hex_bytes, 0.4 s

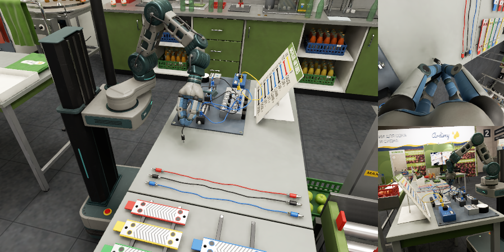R -17 630 909, -22 81 -55, -87 -42 -27, 1, tips 0 -10 160, 11 0 161, 0 10 161, -10 0 161. Base. Camera 1584, 0 59 81, 100 1 0

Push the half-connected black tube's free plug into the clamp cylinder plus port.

6F572880493F6DF7B8FFF800800800800800800800800800800800800800800800
